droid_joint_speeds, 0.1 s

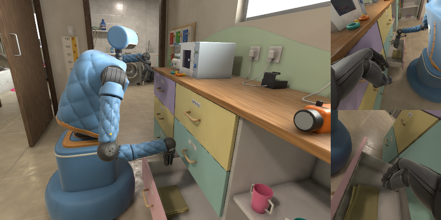R joints 10 28 -3 108 59 -70 -65, 453 -252 363, 1 0 -100, 34 94 1, 0, tips 16 44 123, 24 53 125, 6 52 124, -13 51 121. L joints 55 94 -18 122 134 -78 -20, 433 321 769, -40 -16 -90, -52 85 8, 27, tips 17 -25 124, 25 -69 125, 6 -69 124, -14 -68 121. Torso joints 37. Camera 172 -1127 1021, 28 90 -33, 96 -28 3

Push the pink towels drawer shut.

[-1.05, -0.12, 0.71, 0.45, 0.49, 0.45, -0.20, 1.00, 0.000, 0.000, 0.000, 0.000, 0.000, 0.000, 0.000, 0.000, 0.000, 0.000, 0.000, 0.000, 0.01, 0.00, 0.01, 0.00, 0.01, -0.01, 0.01, 0.71, 0.000, 0.000, 0.000, 0.000, 0.000, 0.000, 0.000, 0.000, 0.000, 0.000, 0.000, 0.000, -0.006]
